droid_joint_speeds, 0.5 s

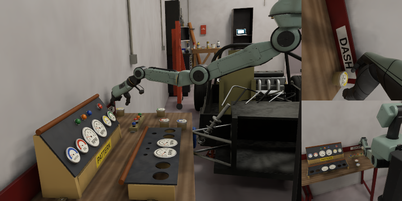R joints 22 61 37 -1 -48 -48, 892 -356 77, 15 -56 -81, 97 25 1, 40, tips 19 14 149, 20 94 150, 8 52 90, -13 49 79. Torso joints 572. Base. Camera 629 1192 450, 5 -97 -23, -100 -3 -5

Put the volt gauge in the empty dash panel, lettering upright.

[0.00, 0.06, -0.20, -0.03, 0.13, 0.03, 0.61, 0.000, 0.000, 0.000, -0.003, 0.010, 0.001, 0.000, 0.000, 0.000, 0.000, 0.000, 0.000, 0.000, 0.000, 0.000, 0.000]
